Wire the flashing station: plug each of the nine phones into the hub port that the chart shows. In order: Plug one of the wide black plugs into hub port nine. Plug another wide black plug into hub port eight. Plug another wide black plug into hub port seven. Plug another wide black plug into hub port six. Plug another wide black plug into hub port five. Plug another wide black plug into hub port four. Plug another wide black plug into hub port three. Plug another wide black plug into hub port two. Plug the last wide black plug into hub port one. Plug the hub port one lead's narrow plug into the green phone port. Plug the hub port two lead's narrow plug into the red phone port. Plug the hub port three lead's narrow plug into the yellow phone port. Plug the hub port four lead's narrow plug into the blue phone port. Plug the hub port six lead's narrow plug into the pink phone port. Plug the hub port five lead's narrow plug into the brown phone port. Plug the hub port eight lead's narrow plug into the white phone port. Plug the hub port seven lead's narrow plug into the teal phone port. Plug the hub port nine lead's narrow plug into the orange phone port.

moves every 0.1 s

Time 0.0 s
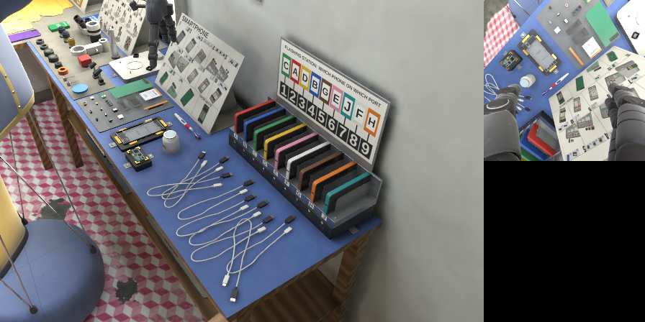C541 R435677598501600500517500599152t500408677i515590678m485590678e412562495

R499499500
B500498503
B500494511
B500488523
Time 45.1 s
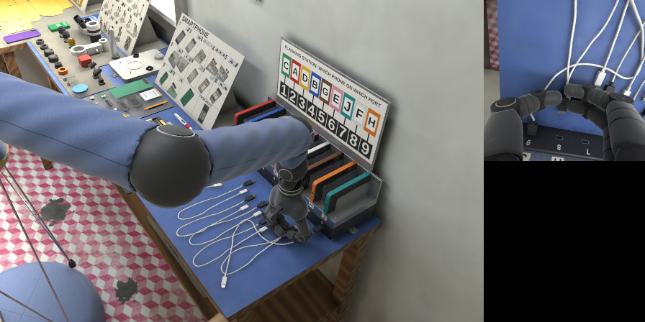C541 R532744459504600504430500571005t500485659i515509658m485516661e471607379

R499498500i500498499
Rm500491496
hold
hold
R499498500
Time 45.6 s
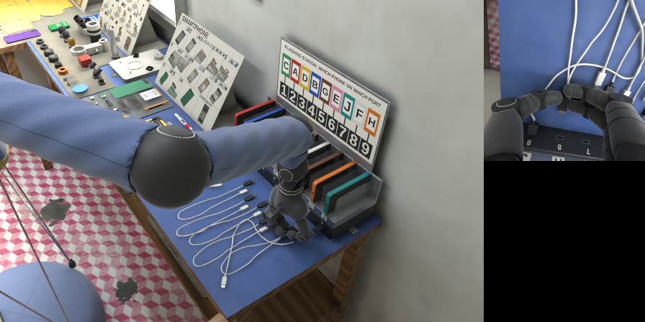C541 R532744459504600504430500571004t500485659i515507657m485516661e471607379

hold
hold
hold
Rt500507496m500492496
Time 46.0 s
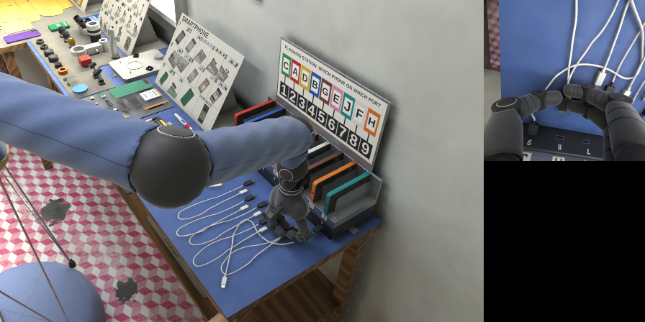C541 R532744459504600504430500571004t500485659i515507657m485516661e471607379

Rt500503498m500496498
Rt500499500m500501500
Rt500498500i500502500m500502500
Rt500496500i500504500m500503500
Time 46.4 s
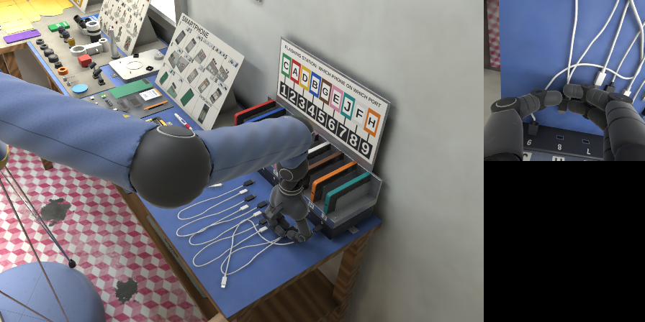C541 R532744459504600504430500571005t500484659i515507657m485516661e471607379

Rt500495500i500505500m500505500
Rt500493500i500511502m500507500
Ri500511502m500504500
hold
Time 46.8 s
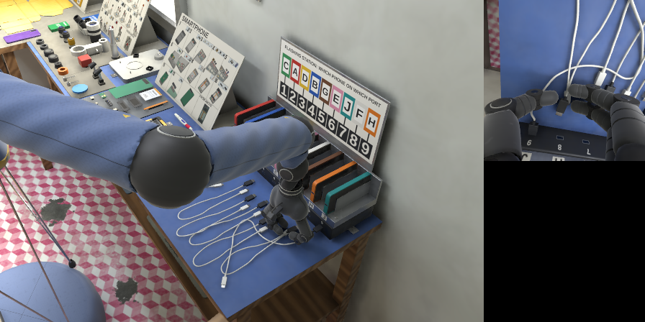C541 R533744459504600504430500571020t500478659i515517659m485523661e471607379

Rm500500499
Ri500502501
hold
hold
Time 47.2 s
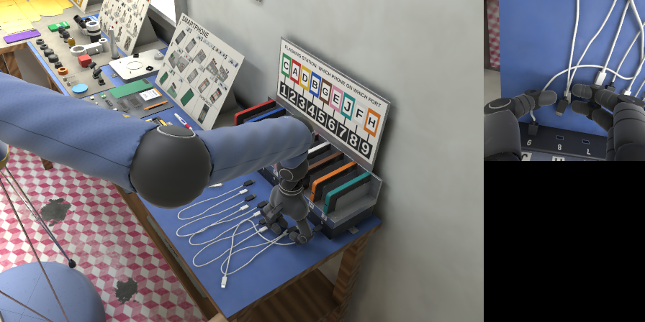C541 R533744459504600504430500571023t500476659i515521660m485522660e471607379

hold
R498491501t500501500
R498484501t500503498i500498499m500498499
R497482501500504500500t500502500i500499500m500498500
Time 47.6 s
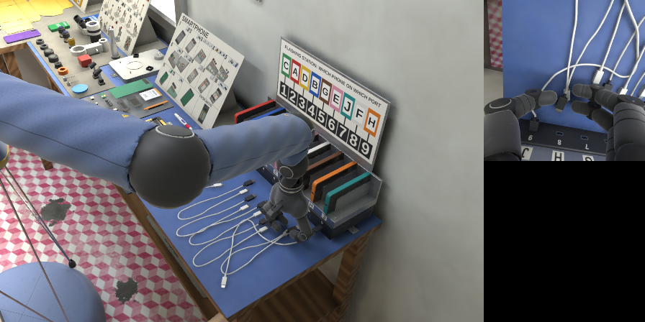C541 R532741459504600504430500571022t500477659i515521660m485522660e470606378

R497485501500507500500t500502499i500498499m500498499
R498491502500506500500t500504499i500497499m500497499
Rt500499500i500500501m500500501
Ri500501501m500500501
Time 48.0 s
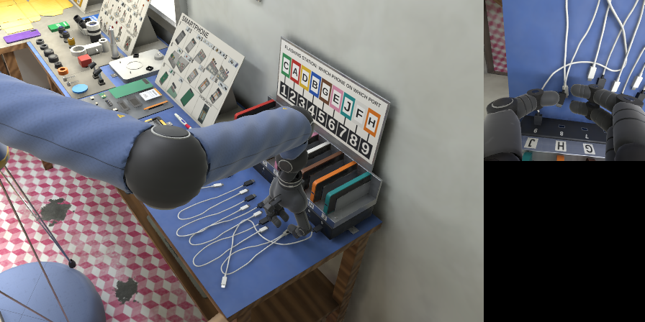C541 R532738460504600504435500576016t500480658i515519659m485520659e470605377

R499498500t500498501
R499498500500501500500
R500498501500506500500
R501498503500511500500
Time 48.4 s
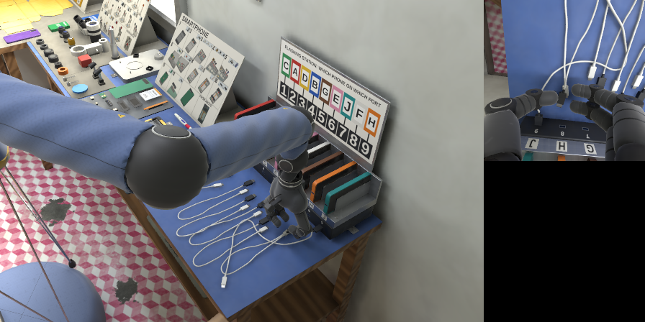C541 R532738460504600504438500578020t500478658i515520660m485520660e470606377

R502498504500513500500
R502498504499514500500
R502498503499515500500
R502498503500513500500
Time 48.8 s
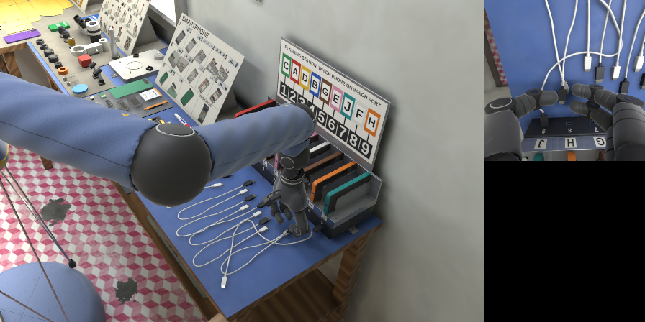C541 R534738461504600502455500589020t500478658i515520660m485520660e471606380

R500498502500508500500e503499506
R499498501
hold
hold
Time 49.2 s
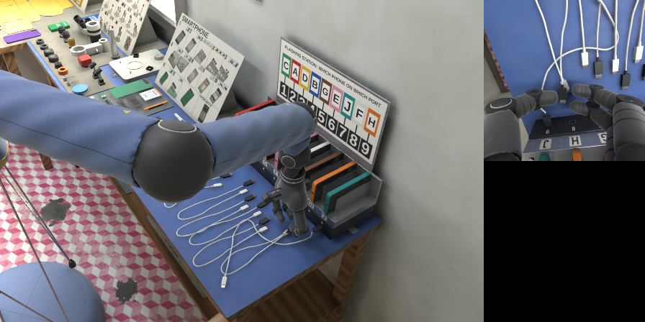C541 R534738462504600502461500592020t500478658i515520660m485520660e472606381

R497506498500494501500
R496513496500489501500
R496515496500491501500
R498511499
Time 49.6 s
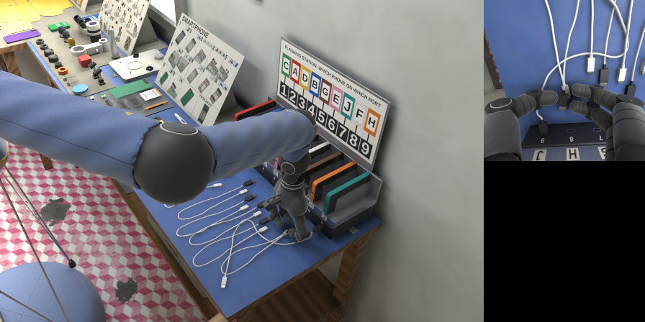C541 R533742460503600502452500588020t500478658i515520660m485520660e472607381

R498507500
R498503500
hold
hold
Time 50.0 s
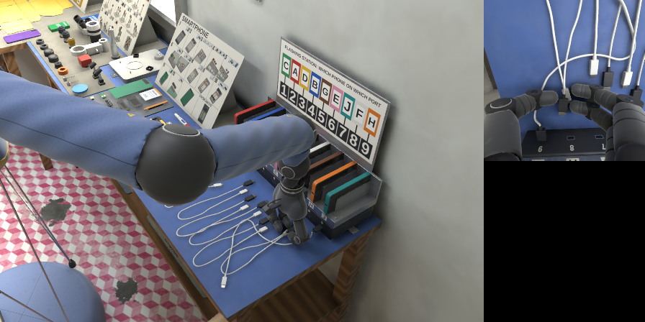C541 R533745460503600502452500587020t500478658i515520660m485520660e472608382

R499498501
Rt500505500i500495500m500495500
hold
Rt500505500i500495500m500495500
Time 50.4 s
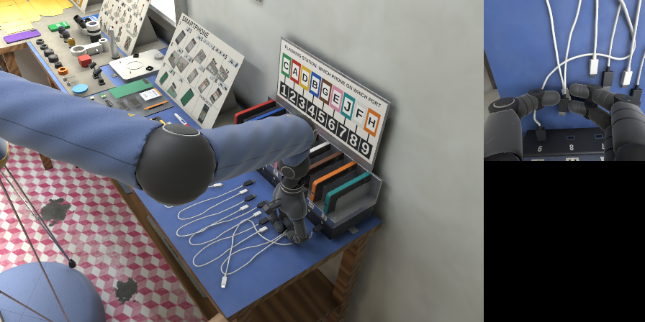C541 R533745460503600502452500587012t500482659i515517660m485517660e472608382

R499497500t500501500i500495500m500495500
Rt500498500i500495500m500500499
R499498500i500495500m500501500
Ri500495500
